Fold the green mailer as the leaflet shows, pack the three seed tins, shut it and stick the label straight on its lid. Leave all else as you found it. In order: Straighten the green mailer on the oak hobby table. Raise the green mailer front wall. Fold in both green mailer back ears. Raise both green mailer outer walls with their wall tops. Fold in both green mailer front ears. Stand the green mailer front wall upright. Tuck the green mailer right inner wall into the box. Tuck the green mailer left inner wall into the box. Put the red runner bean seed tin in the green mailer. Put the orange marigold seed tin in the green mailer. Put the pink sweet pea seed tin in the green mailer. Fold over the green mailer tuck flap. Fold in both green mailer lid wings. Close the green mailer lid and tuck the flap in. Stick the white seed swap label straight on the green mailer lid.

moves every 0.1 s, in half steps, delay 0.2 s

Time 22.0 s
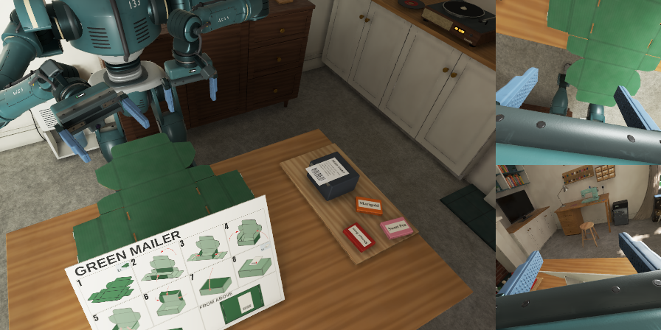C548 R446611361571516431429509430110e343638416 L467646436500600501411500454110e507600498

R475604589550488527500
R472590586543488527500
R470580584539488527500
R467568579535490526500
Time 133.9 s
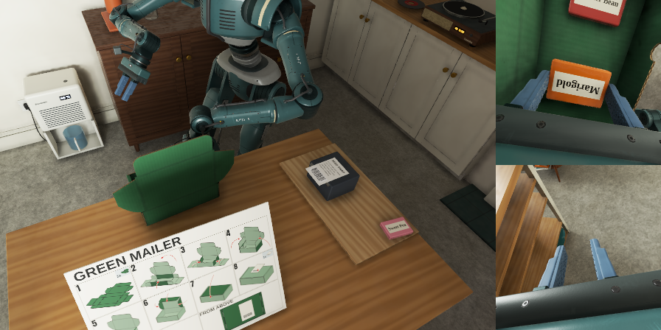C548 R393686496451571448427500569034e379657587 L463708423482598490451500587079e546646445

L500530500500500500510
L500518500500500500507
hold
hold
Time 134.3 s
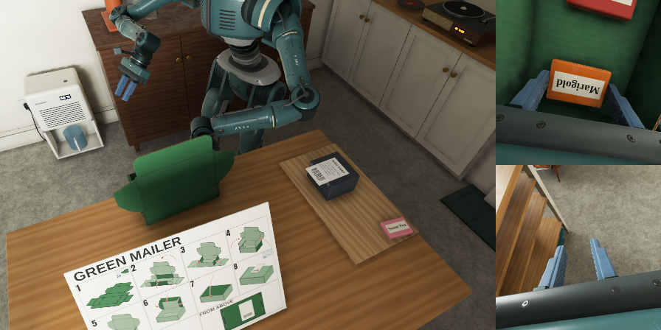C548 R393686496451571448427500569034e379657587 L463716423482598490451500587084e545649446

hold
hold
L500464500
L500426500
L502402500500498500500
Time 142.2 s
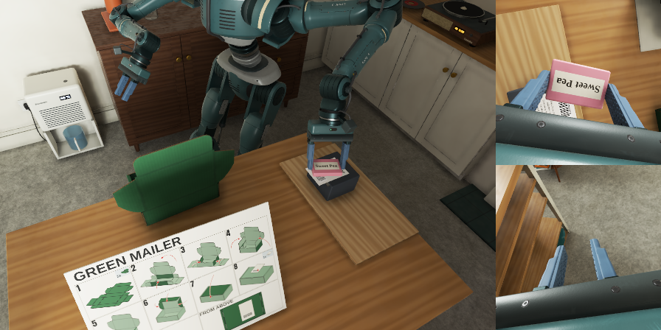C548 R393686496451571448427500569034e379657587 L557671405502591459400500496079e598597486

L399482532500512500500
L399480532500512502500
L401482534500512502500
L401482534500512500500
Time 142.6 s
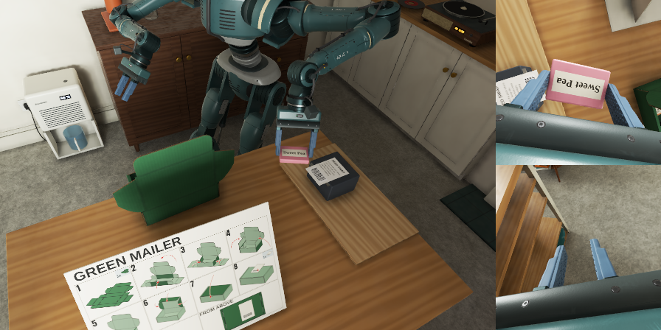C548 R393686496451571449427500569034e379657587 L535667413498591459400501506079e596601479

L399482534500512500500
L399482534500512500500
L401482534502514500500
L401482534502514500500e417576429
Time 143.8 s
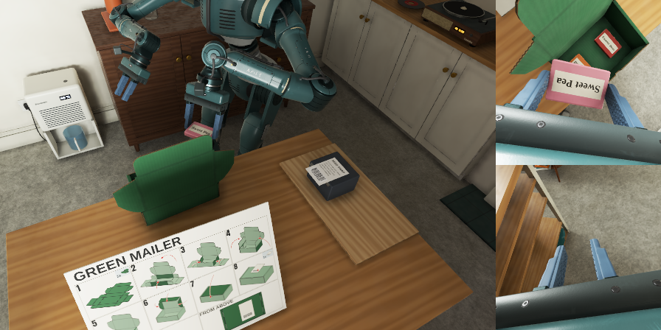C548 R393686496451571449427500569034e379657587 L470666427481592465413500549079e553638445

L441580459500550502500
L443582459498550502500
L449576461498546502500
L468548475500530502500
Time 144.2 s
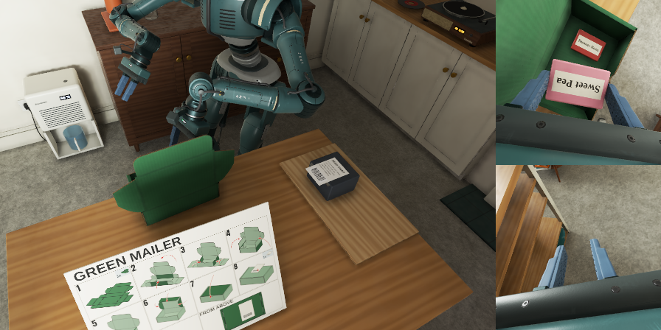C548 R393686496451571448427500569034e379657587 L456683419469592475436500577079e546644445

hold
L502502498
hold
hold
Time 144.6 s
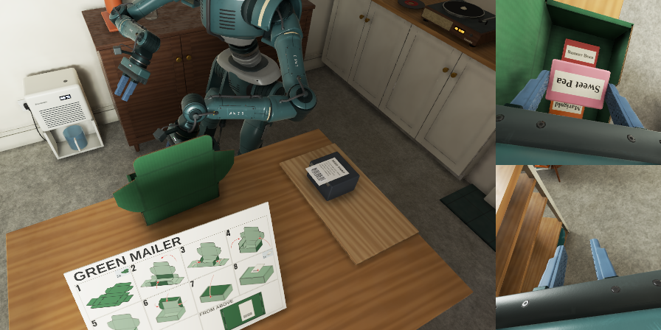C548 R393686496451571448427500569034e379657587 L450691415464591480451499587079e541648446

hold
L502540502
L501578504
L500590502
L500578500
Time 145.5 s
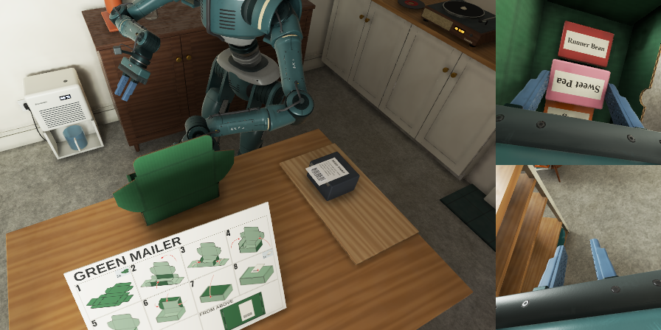C548 R393686496451571448427500569034e379657587 L450711416464591480451499587079e541655449

L500516500500500500507
L500506500
hold
hold
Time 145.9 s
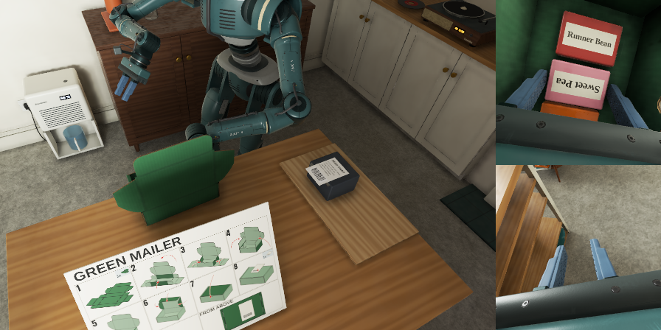C548 R393686496451571448427500569034e379657587 L450717416464591481451499587086e540658450

hold
R519508508510496492500 L500466500
R536512516518492483500 L500428500
R528508512513494486500 L500404500
L498400502500504500495
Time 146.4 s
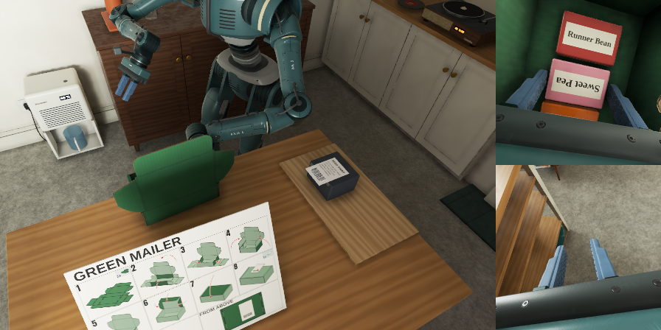C548 R394687496454573450427500568034e379657586 L450714416464591480451499587086e541657450

L482398507500514502500
L464402515501528506488
L448408522502542511500
L441414527504552511491
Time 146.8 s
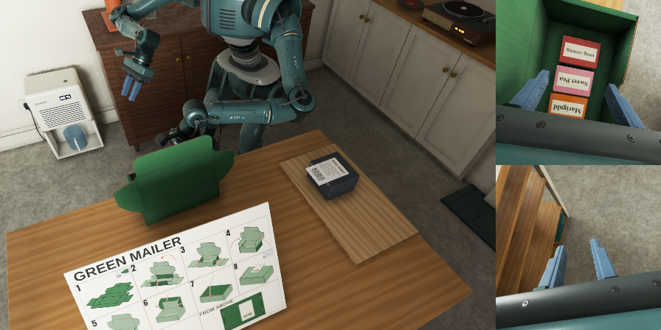C548 R398688498460579453425501566034e379657586 L449693416463591482455499589081e541650446

L441414530503556513500
L442412533501556515491e450470487
L446410536501556515500
L448410536503558513491
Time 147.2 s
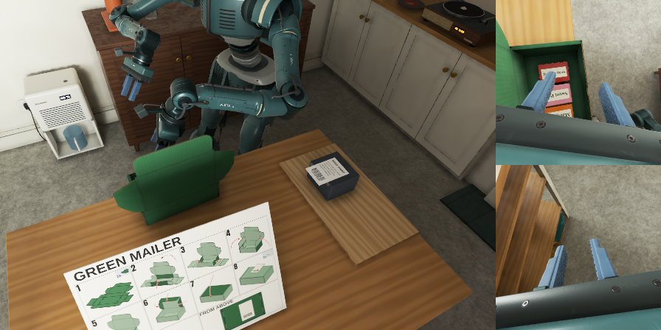C548 R398688498459579453425501566034e379657586 L437673422452588499489495599063e532645444

L451408537503558515500
L455408538501560515490
L462406537501560515500
L466412536503556515500
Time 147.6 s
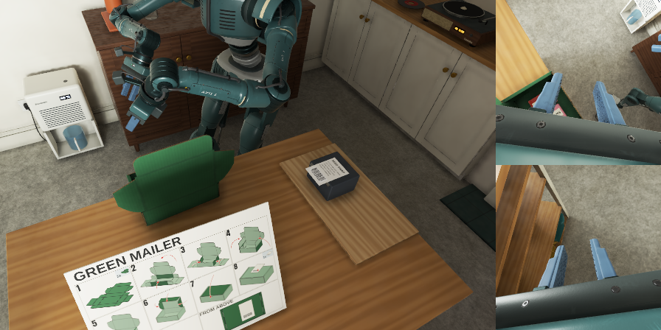C548 R398688498459578453425501566034e379657586 L425654429447582523532494594046e519637442

L479446522502534509500
L494482507500512502500
hold
hold
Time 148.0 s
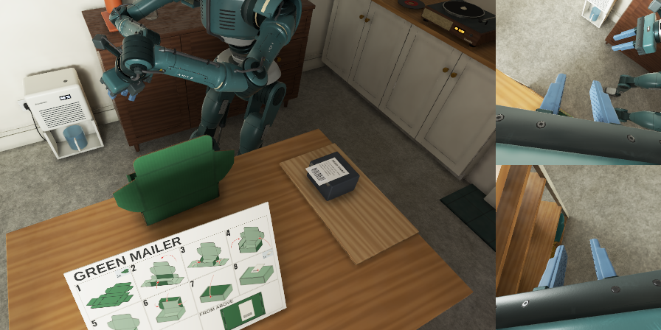C548 R398688498459578453425501566034e379657586 L418636436452576544565497576036e504627444

hold
hold
L498502500
hold
hold
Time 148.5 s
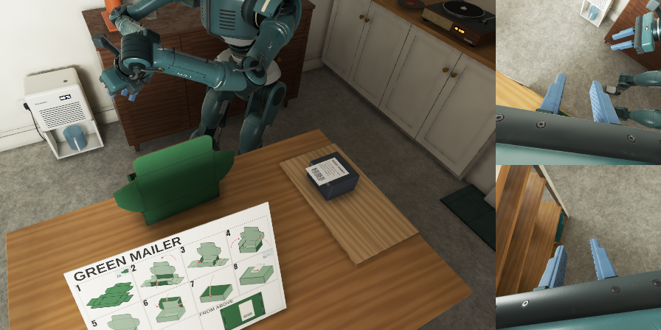C548 R398688498459579453425501566034e379657586 L419636436453577544566497575036e504627444

L500500498
hold
L500500500
B500499501
B502497505
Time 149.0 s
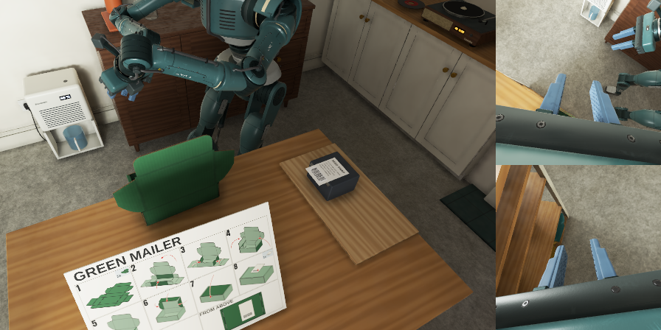C548 R398688498459579453425501566034e379657586 L418637436453577543566497576036e503627445

B503494510
B505491515
B507488521
B509484526
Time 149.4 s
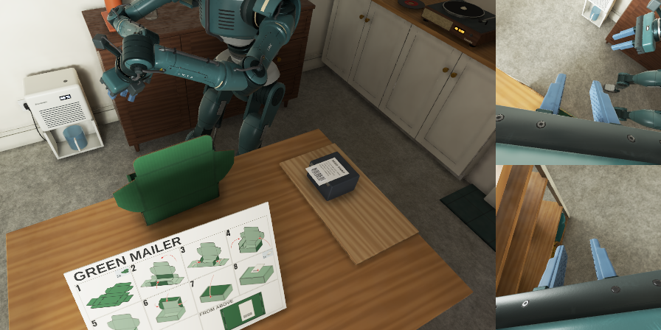C548 R397688496460579452424501565034e377657584 L419637435452577543564497577036e504627445

B510481531
B511479535
B513477540
B515474544
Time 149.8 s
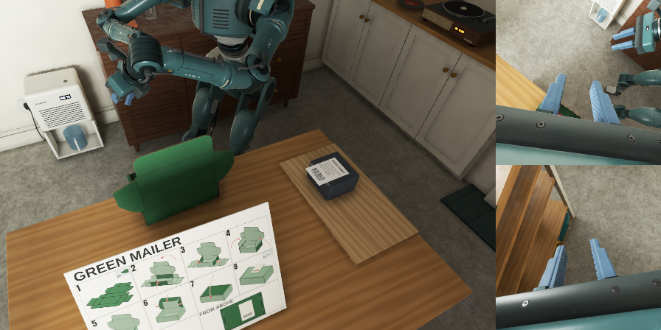C548 R395688490464579449418501558034e369657577 L422637431449577538557497582036e506627448

B516472548
B517470551
B518468554
B520467557
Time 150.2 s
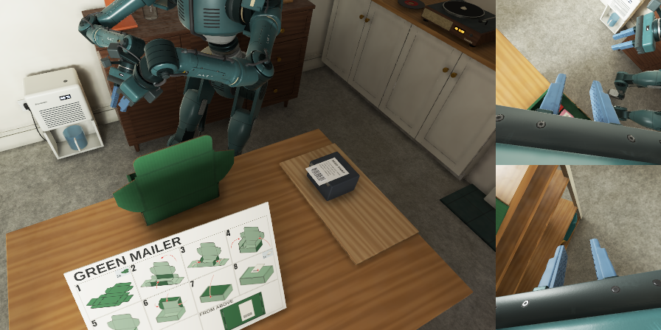C548 R394688480472579445411501546034e356657563 L428637425444577531546497589036e509627452

B521465560
B521464562
B521463563
B522463564
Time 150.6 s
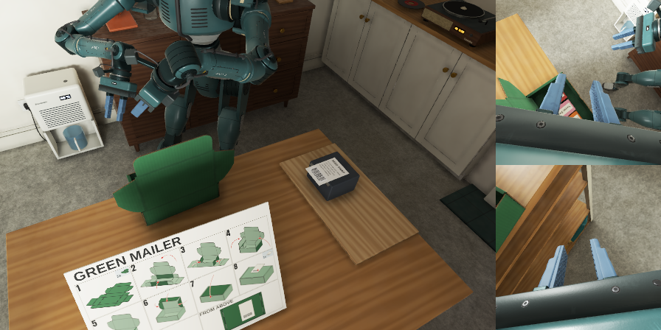C548 R393688466482579441405501530034e343657542 L437637418439577521529497596036e511627459

B523462565
B523462566
B523462566
B522462565
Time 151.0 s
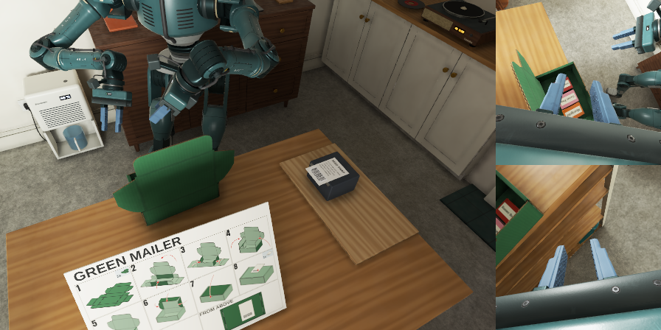C548 R396688451494579438401501511034e331657516 L449637412436577508510497599036e513627467

B522463563
B521464562
B521465561
B520466558
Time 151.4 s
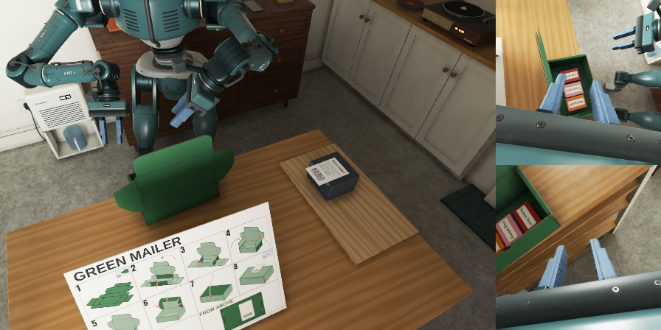C548 R401688437506579438400501491034e326657487 L460636409436577496490498600036e513627476

B519467555
B517469553
B516471550
B515474545
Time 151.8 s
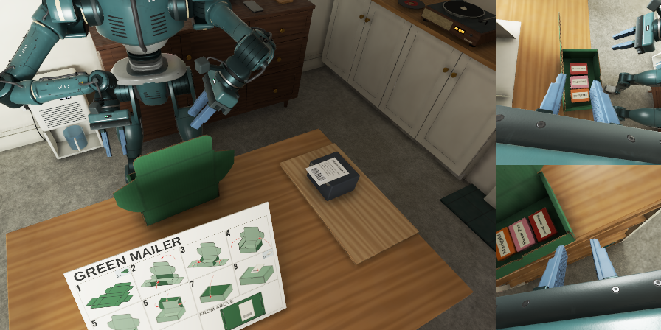C548 R409688425517579440403501474034e325657461 L471637408438577485473497596036e512627483

B514476541
B513478537
B511481533
B509484528
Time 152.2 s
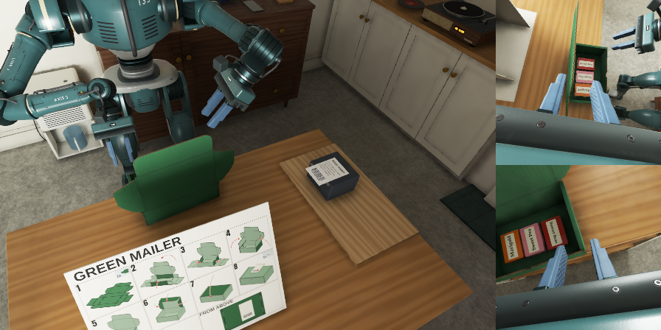C548 R416688417524579443408501461034e328657441 L480637409440577476461497592036e510627489

B507486523
B505489517
B504493512
B502496507
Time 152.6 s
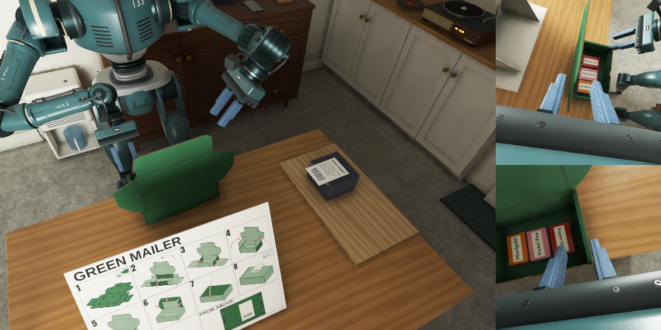C548 R420688413529579445411501454034e331657429 L485637410442577472453497588036e508627492

hold
hold
R496522491 L489522496
R493546482 L477544491502500500500
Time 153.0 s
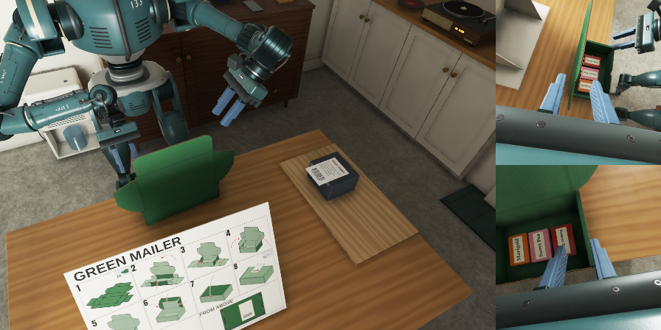C548 R421688412530579446412501452034e332657425 L486637411443577471452497588036e508627493

R495554476 L472552488
R501550476 L472546488
R507544475 L472544488500498500500
R514542474500498500490 L472542486500498500488
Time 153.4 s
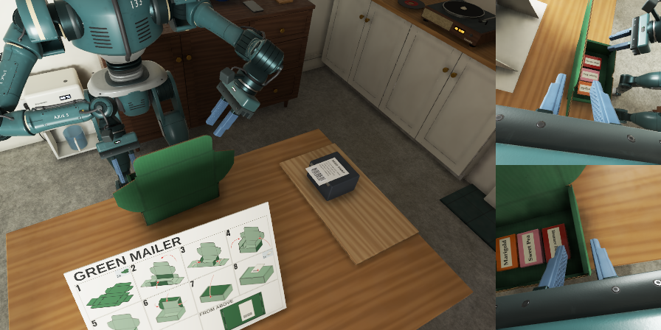C548 R420697408530579446412501453034e330659427 L481645409443577472452497588036e507631493

R516540473 L471540484
R514536474 L473538484
R508522483 L484524490
R503508495
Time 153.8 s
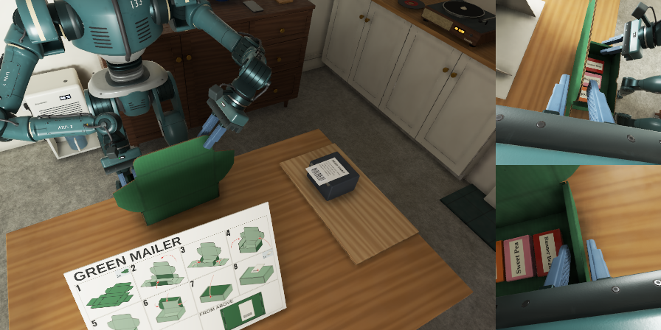C548 R423706403530579446412500452024e331662429 L475654406443577471451497587024e505637492

hold
R500500502500500500476 L500500500500500500476
L500500500
hold
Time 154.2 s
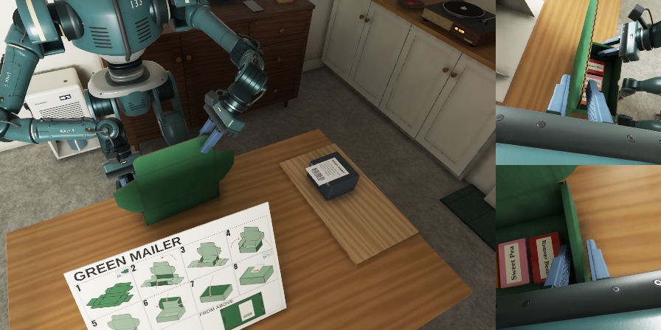C548 R424708401530579446412500452024e332663429 L474656405443577471451497587023e503638491

hold
hold
hold
hold
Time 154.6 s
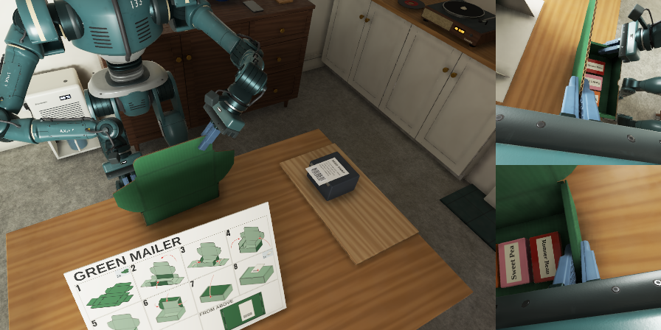C548 R424708401530579446413500452009e332663429 L474656405443577471451497587002e503638491

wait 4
L502498500
hold
hold
L499500506480500490500
L496500509460500477500
R500498500 L495502513450500473500
L496502511451500471500e535532569
L496504509449500471500
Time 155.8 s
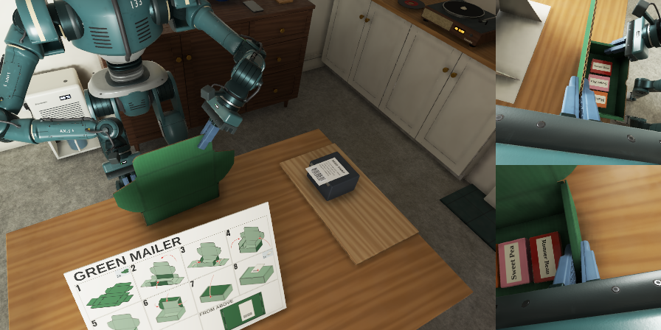C548 R424708401530579446413500452009e332663429 L473656406449576460452513587002e507642497

L498506510449498471500
L498508508449498469500
L501510506449498469500
L501510506451498469500
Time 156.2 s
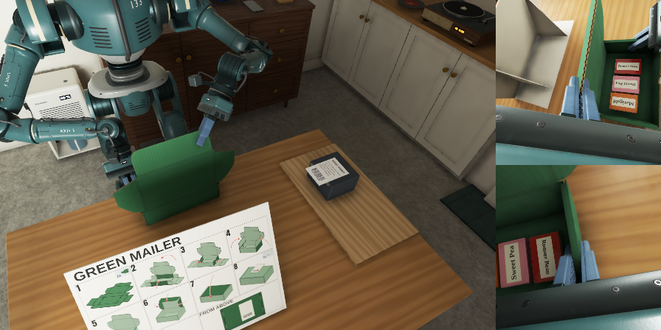C548 R424708401530579446412500452009e332662429 L472657409463565434459552575002e513649511

L501512506451498471500
L499512506451498471500
L499514506451500469500
L502514502451500469500
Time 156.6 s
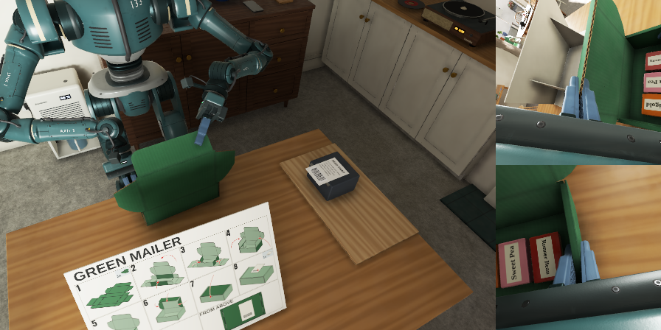C548 R424707401530579446413500451009e332662429 L471659410474543413472583549002e514658523

L502514500453498472500
L502514500453498472500
L502514500453498472500
L504514499451498471500
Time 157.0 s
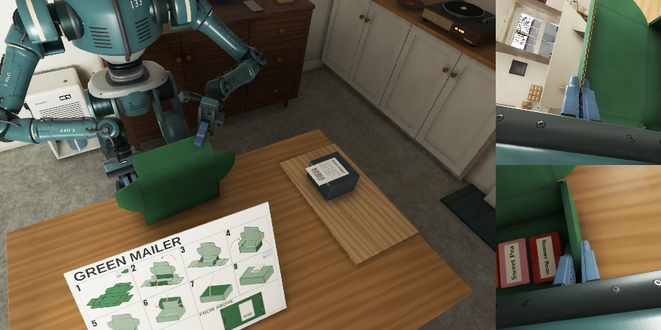C548 R424707401530579446413500451009e332662429 L470662411480513403491599515002e508670533

L505514497451498471500
R498502500 L505514495453498472500
Re496494497 L505514495453498472500e437536481
L505514495453498472500e447524469
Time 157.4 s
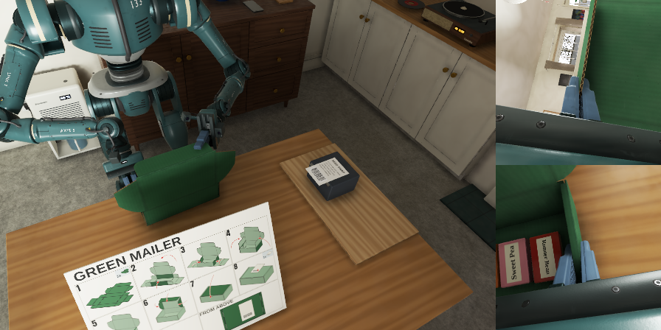C548 R424707401530579446413500452009e332662429 L470665411479480404512597478002e493683537

L507512495456496475500e459514461
L505508497475496484500e477506473
Le492502490
L504500499500498500500
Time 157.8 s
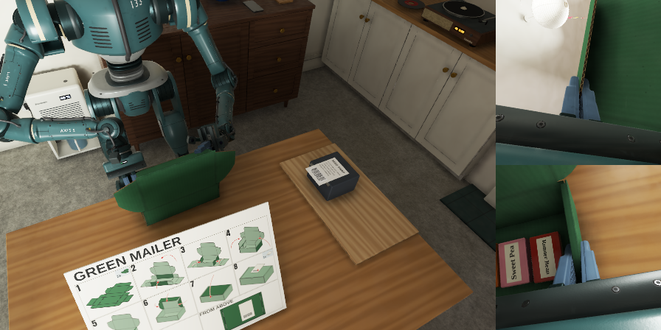C548 R424708401530579446412500452009e332662428 L471667410472453417530578445002e482689531

hold
hold
L504500499504498503500
L504496501518498510500
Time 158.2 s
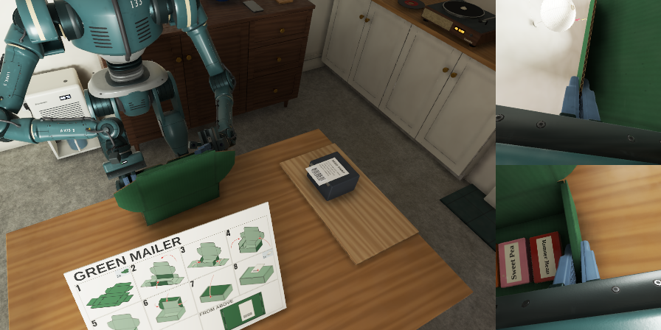C548 R424708401530579446413500452009e332662428 L471667410471450418532575442002e481689529

L504492503535498520500
L501490504542498523500
L501488504542500523500
L501488504542500523500
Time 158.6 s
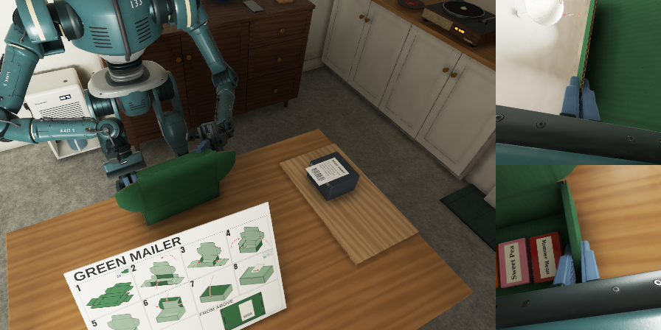C548 R424708401530579446413500451009e332662428 L471666410476462411524587456002e483689533

L501488504542500523500
L500486502542500523500
L500486502542500523500
L500486500542500523500
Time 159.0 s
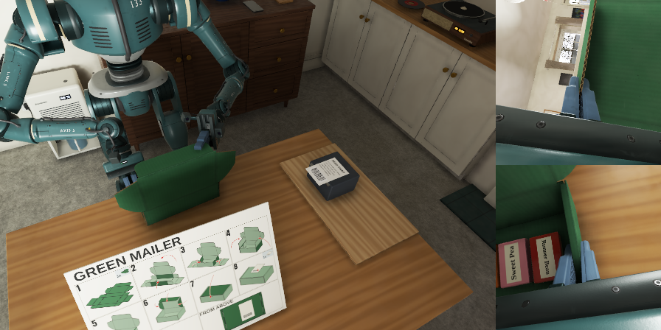C548 R424708401530578446413500451009e332662428 L470664411480488403508599486002e495682537

L502486500542500525500e554438475
L502488500542500523500
L500490500538500522500
L500494502526500514500
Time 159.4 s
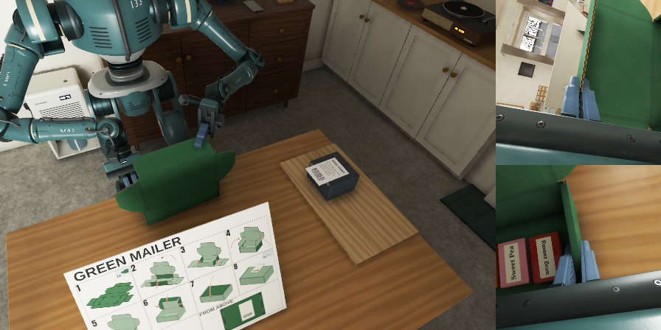C548 R424708401531578446413500451009e332662428 L470661411480515403490598517002e508670533

hold
L500500502
hold
R498500500500502500521 L500500502500500500532
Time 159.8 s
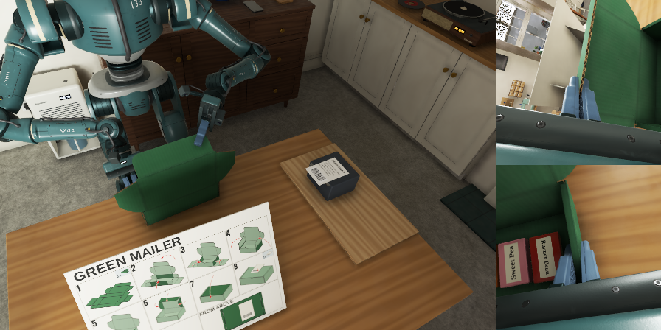C548 R424708401531578446413500451009e332662428 L470660411478528406483593531002e513662529

hold
hold
hold
hold
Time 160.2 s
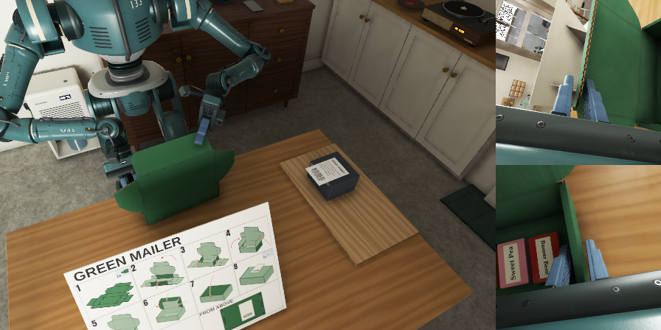C548 R424708401530578446412500452027e332662429 L471660411479527406482593531020e513662529

hold
R499494504 L501498506
R489468522 L509490537
R478436538500496500500 L518482569504500501500
